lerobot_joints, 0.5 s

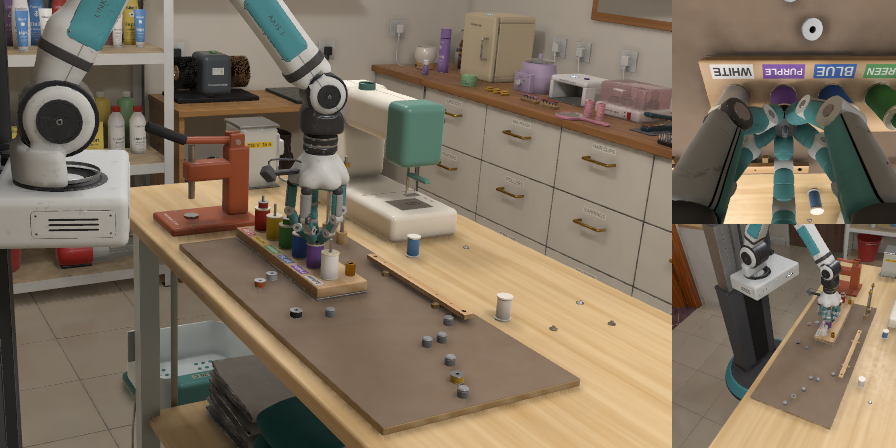R joints -6 18 123 2 39 -49, 488 49 902, 0 2 -100, 60 80 2, 14, tips 0 -14 147, 15 -5 146, 9 13 148, -9 12 147, -14 -5 147. Torso joints 653. Camera 179 -1447 1410, 21 93 -31, 98 -21 5
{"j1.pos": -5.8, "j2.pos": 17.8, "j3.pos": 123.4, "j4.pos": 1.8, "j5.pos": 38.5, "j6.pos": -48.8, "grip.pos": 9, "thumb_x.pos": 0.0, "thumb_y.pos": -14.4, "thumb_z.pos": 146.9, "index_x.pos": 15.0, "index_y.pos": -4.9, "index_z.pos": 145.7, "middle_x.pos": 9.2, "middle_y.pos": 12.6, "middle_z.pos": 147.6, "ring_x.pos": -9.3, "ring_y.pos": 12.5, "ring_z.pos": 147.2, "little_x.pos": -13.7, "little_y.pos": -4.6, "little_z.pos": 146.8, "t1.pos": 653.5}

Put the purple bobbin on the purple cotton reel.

{"j1.pos": -5.8, "j2.pos": 18.3, "j3.pos": 123.2, "j4.pos": 1.7, "j5.pos": 38.3, "j6.pos": -49.2, "grip.pos": 0, "thumb_x.pos": 0.0, "thumb_y.pos": -10.4, "thumb_z.pos": 144.9, "index_x.pos": 11.0, "index_y.pos": -2.9, "index_z.pos": 143.7, "middle_x.pos": 5.2, "middle_y.pos": 7.7, "middle_z.pos": 144.6, "ring_x.pos": -5.3, "ring_y.pos": 8.5, "ring_z.pos": 144.2, "little_x.pos": -8.6, "little_y.pos": -3.6, "little_z.pos": 143.7, "t1.pos": 653.4}
